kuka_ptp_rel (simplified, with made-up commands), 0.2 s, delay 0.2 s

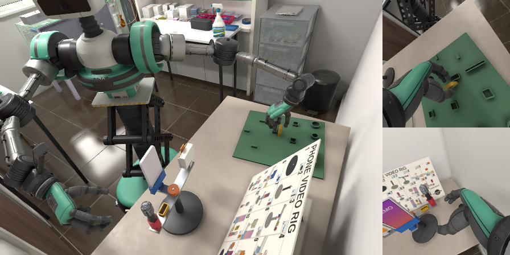R joints 83 8 -77 54 107 -40 23, 610 164 212, -31 70 -64, 92 40 -1, 72, tips 14 3 124, 24 90 126, 6 91 125, -10 40 66, -21 39 60. L joints -44 70 52 58 90 -101 -153, 168 719 61, 10 26 -96, 25 93 28, 26, tips 15 -26 125, 24 -67 126, 6 -67 126, -10 -40 66, -21 -39 59. Torso joints 268. Base. Camera 869 475 721, -72 -14 -68, -7 99 -12

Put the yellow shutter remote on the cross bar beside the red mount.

R: PTP_REL {A1 0.00, A2 -0.13, A3 0.01, A4 -0.19, A5 0.03, A6 -0.04, A7 -0.08}
L: PTP_REL {A1 0.26, A2 0.26, A3 -0.54, A4 -0.39, A5 0.23, A6 0.17, A7 -0.14}
L: GRIP(3.7)
L: SET_thumb({thumb_x 0.6, thumb_y -6.8, thumb_z -2.5})
L: SET_index({index_x -0.3, index_y 3.8, index_z -1.5})
L: SET_middle({middle_x 0.2, middle_y 3.0, middle_z -2.0})
